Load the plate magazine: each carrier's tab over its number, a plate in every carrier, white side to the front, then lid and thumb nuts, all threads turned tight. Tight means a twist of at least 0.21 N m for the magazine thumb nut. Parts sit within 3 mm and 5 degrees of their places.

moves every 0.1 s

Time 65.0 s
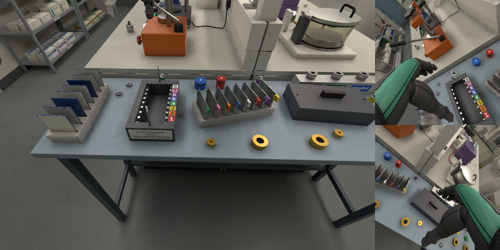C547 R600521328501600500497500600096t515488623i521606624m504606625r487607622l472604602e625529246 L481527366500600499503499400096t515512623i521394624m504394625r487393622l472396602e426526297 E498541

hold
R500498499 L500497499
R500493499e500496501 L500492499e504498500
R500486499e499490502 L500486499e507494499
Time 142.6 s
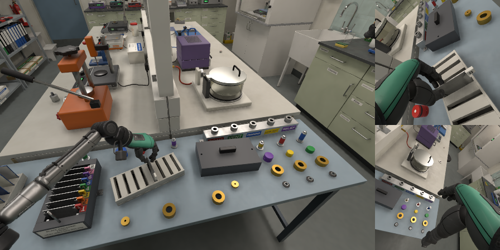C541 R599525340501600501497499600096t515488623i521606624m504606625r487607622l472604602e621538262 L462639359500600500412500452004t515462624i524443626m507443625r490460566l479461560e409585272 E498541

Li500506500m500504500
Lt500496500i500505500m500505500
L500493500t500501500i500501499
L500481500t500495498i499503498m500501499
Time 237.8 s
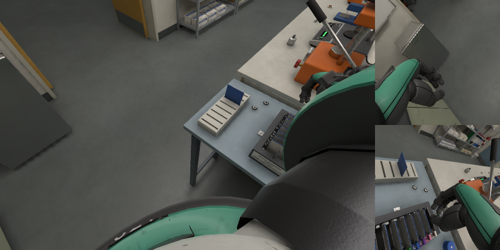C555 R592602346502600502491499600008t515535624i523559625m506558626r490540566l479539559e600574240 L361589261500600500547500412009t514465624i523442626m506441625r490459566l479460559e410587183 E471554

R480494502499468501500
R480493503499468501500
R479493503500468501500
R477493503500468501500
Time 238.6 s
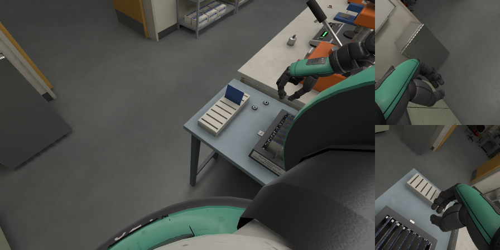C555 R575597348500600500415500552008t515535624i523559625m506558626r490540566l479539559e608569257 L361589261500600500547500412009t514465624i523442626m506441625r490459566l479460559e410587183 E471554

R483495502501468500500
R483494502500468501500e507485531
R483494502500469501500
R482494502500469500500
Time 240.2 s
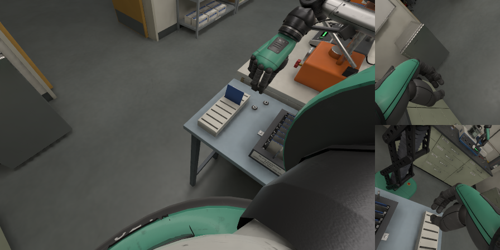C555 R555591350500600500421500439008t515535624i523559625m506558626r490540566l479539559e610540295 L361588261500600500547500412009t514465624i523441626m506441625r490459566l479460559e410587183 E471554

B501493519
B503487538
B505482551
B505481553
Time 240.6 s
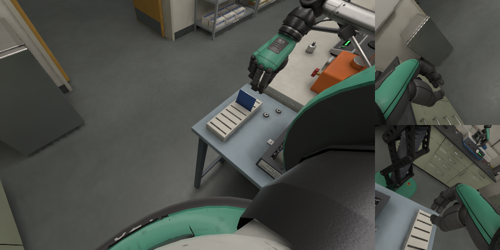C555 R555591351500600500421500439008t515535624i523559625m506558626r490540566l479539559e610541293 L361589261500600500547500412009t514465624i523441626m506441625r490459566l479460559e408587184 E471554

B503484545
B502490529
hold
hold
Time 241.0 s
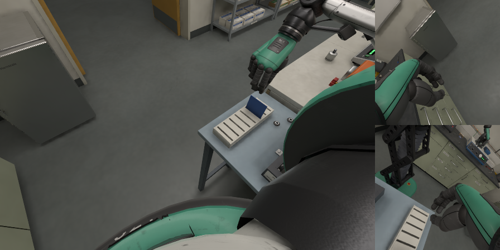C555 R555591350500600499421500439008t515535624i523559625m506558626r490540566l479539559e609540295 L361588261499600500547500412009t514465624i523441626m506441625r490459566l479460559e410587182 E471554

hold
hold
hold
hold
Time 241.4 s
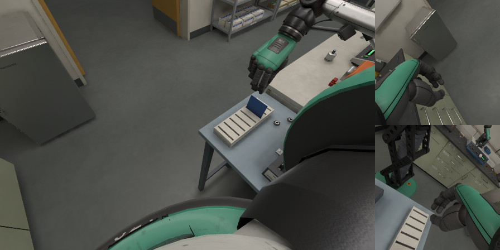C555 R555591350500600500421500439008t515535624i523559625m506558626r490540566l479539559e610541295 L361588261500600500547500412009t514465624i523441626m506441625r490459566l479460559e410587183 E471554

R501500501
hold
hold
hold
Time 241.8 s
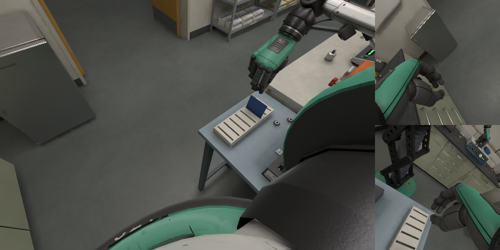C555 R555591350500600500421500439008t515535624i523559625m506558626r490540566l479539559e610541296 L361588261500600500547500412009t514465624i523441626m506441625r490459566l479460559e410587183 E471554

hold
R501501501
R502501502
R503502503500501501500
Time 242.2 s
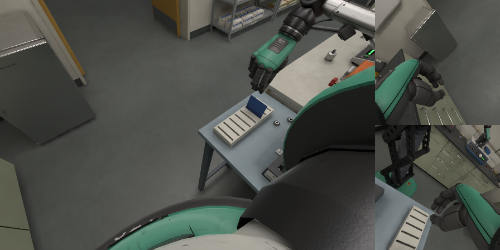C555 R555591351500600500421500439008t515535624i523559625m506558626r490540566l479539559e609540296 L361588261500600500547500412009t514465624i523441626m506441625r490459566l479460559e410587182 E471554

R504504505e499505500
R506506507499502501500e498507501
R507507509499502502500e497507503
R508509510499502502500e497508502
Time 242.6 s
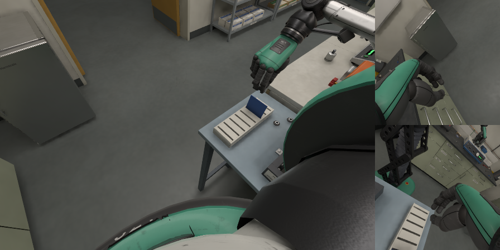C555 R558594354498600499419497441008t515535624i523559625m506558626r490540566l479539559e609542296 L361588261500600500547500412009t514465624i523441626m506441625r490459566l479460559e410587183 E471554

R508510511e496509503
R508511511500501502500e495508505
R507513512500501502500e494508506
R506513513499501502500e492508509
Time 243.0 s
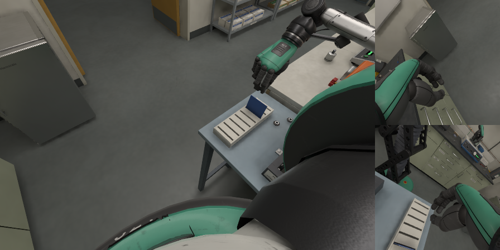C555 R561599359495600498418495443008t515535624i523559625m506558626r490540566l479539559e607546299 L361588261500600500547500412009t514465624i523441626m506441625r490459566l479460559e410587183 E471554

R505513513e491508510
R505513514500500501500e491507510
R504512514e490505513
R503510514500499500500e489504513
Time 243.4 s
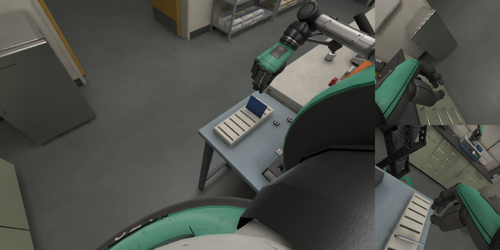C555 R564605365494600497418493443008t515535624i523559625m506558626r490540566l479539559e603549303 L361589261500600500547500412009t514465624i523441626m506441625r490459566l479460559e410587183 E471554

R503508514e489502513
R503507514500498499500e488500514
R503505514e488498514
R503501514501498498500e489497512
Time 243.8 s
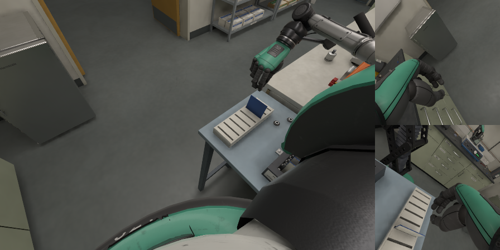C555 R565607370495600497419494441008t515535624i523559625m506558626r490540566l479539559e598550309 L361588261500600500547500412009t514465624i523441626m506441625r490459566l479460559e410587183 E471554

R503500513502498498500e491496510
R503499512502498498500e492495510
R504498511502499498500e493495509
R504497509501499498500e493495508
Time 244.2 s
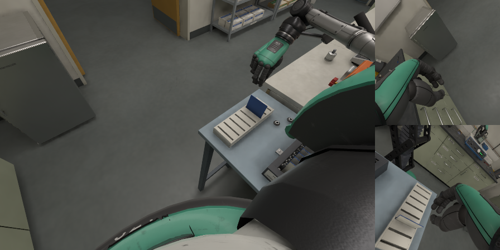C555 R567607375498600499420498439008t515535624i523559625m506558626r490540566l479539559e594548313 L361588261500600500547500412009t514465624i523441626m506441625r490459566l479460559e410587183 E471554

R503497507501499498500e495494506
R502497506501499498500
R502498504
hold
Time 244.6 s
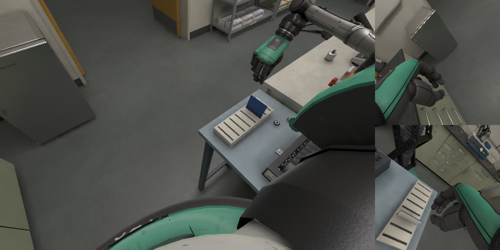C555 R568606378500600500421500438008t515535624i523559625m506558626r490540566l479539559e592546316 L361588261500600500547500412009t514465624i523441626m506441625r490459566l479460559e410587183 E471554

hold
R500499500
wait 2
R500508500
R500518500
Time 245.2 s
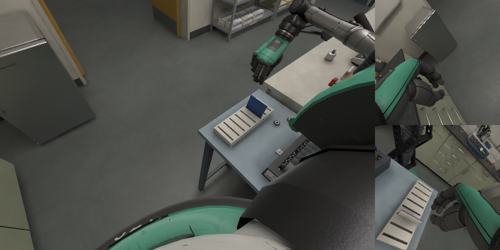C555 R568608378500600500421500438008t515535624i523559625m506558626r490540566l479539559e591547316 L361588261500600500547500412009t514465624i523441626m506441625r490459566l479460559e410587183 E471554

R499526500
R499529500
R500527500
R500520500
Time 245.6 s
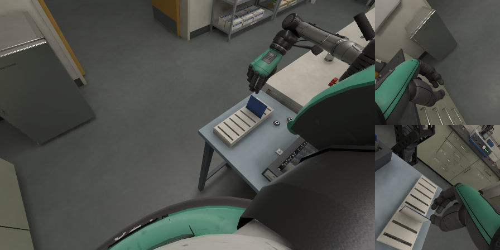C555 R568619378500600500421500438008t515535624i523559625m506558626r490540566l479539559e588551317 L361588261500600500547500412009t514465624i523441626m506441625r490459566l479460559e410587182 E471554

R500511500
hold
hold
hold
R501507500
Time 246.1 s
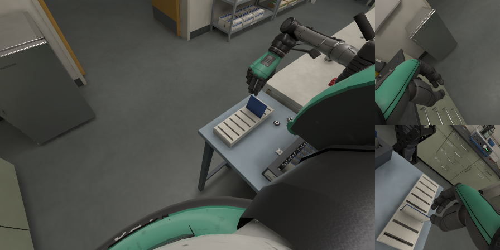C555 R568621378500600500421500438008t515535624i523559625m506558626r490540566l479539559e587552317 L361588261500600500547500412009t514465624i523441626m506441625r490459566l479460559e410587183 E471554

R501514501
R501517501
R501516501
R500515500
